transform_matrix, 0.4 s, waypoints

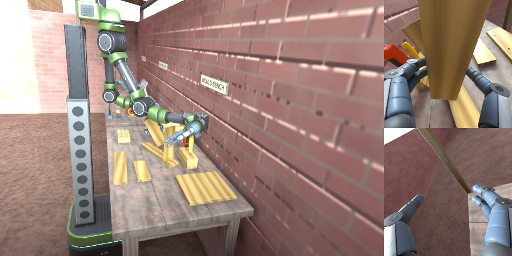R 304 -727 355, -88 -37 -31, -18 84 -51, 94, tips 0 -56 145, 12 55 147, -12 55 146. L 356 -109 173, 9 -94 -34, -89 7 -45, 68, tips 0 41 144, 12 -44 146, -12 -44 147. Base. Camera 13 -1671 745, 35 88 -31, 94 -34 8
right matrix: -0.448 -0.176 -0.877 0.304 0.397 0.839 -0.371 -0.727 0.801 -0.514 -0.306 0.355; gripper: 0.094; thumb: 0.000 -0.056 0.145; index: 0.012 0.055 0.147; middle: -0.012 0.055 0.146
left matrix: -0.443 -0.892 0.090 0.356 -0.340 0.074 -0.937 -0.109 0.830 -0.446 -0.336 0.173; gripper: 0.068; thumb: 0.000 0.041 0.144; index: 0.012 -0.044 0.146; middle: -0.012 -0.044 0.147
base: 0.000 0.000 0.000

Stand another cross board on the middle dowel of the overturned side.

right matrix: -0.448 -0.176 -0.877 0.304 0.397 0.840 -0.371 -0.727 0.801 -0.514 -0.306 0.355
left matrix: -0.160 -0.965 0.209 0.369 -0.271 -0.160 -0.949 -0.111 0.949 -0.209 -0.236 0.183; gripper: 0.053; thumb: 0.000 0.005 0.134; index: 0.012 -0.012 0.140; middle: -0.012 -0.012 0.141
